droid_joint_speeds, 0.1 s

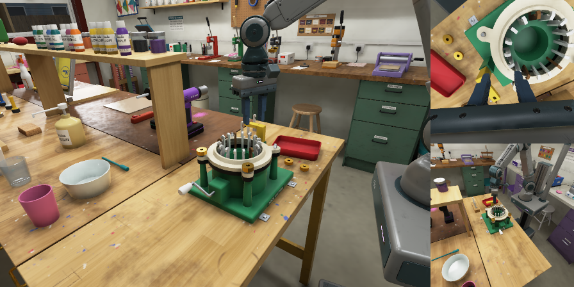R joints 34 19 41 108 -15 58 53, 508 -4 1055, 0 -1 -100, 64 77 -1, 38. Torso joints 532. Camera 316 643 1312, 39 -80 -44, -91 -42 -4

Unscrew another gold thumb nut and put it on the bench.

[-0.86, 0.35, -0.46, -0.56, -0.04, 0.15, 2.50, 0.65, 0.001]
